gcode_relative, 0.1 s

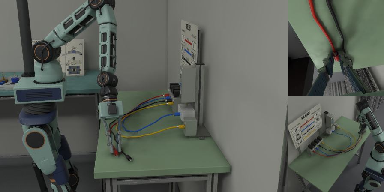R 307 -423 884, 4 -51 -86, 100 8 0, 17. Base. Camera 225 -1653 1469, 15 94 -29, 99 -16 -1

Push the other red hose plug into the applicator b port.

G91 G1 X0.0 Y0.4 Z-0.2 A0.0 B0.0 C0.0 S0.0
